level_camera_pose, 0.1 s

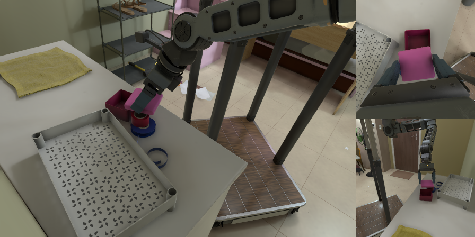R -53 375 499, -47 88 13, 26 -1 97, 85. Camera 456, 7 66 75, 100 -10 0
R487594375453588513526499597085

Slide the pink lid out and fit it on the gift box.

R484594377455588518536499593083
